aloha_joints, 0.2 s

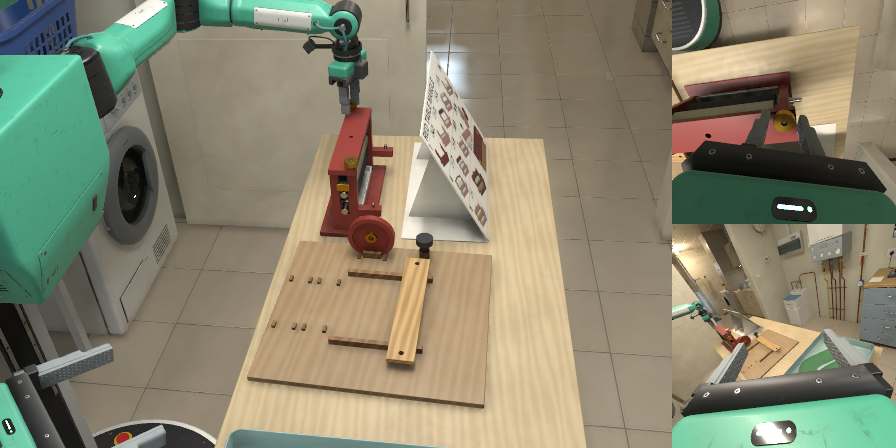R joints -5 47 51 125 -68 74 -20, 430 -426 446, 69 71 -16, 70 -70 -11, 110. L joints 96 84 -104 84 -89 82 160, 498 673 195, 0 0 -100, 32 95 0, 40. Torso joints 710. Base. Camera 737 -846 984, -15 79 -60, 99 14 -7
[1.682, 1.473, -1.812, 1.460, -1.549, 1.438, 2.797, 0.36, -0.096, 0.819, 0.888, 2.189, -1.185, 1.295, -0.353, 1.00, 0.710, 0.000, 0.000, 0.000]

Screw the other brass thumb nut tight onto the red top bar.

[1.676, 1.473, -1.806, 1.461, -1.549, 1.439, 2.676, 0.16, -0.096, 0.819, 0.888, 2.189, -1.185, 1.296, -0.353, 1.00, 0.710, 0.000, 0.000, 0.000]
